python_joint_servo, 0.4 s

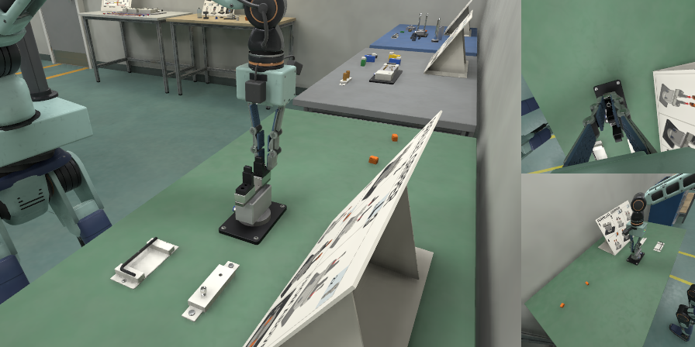R joints -19 47 10 68 -8 65 -70, 594 251 122, 0 0 -100, 99 15 0, 15. Torso joints 386. Base. Camera 995 -299 455, -53 70 -48, 80 60 0
arm.servo_j([-0.325, 0.825, 0.171, 1.195, -0.140, 1.133, -1.222])
arm.gripper.move(0.015)
torso.move(0.386)
base.move(0.000, 0.000, 0.000)

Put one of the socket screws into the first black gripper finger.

arm.servo_j([-0.239, 0.818, 0.315, 1.236, -0.258, 1.124, -1.932])
arm.gripper.move(0.007)
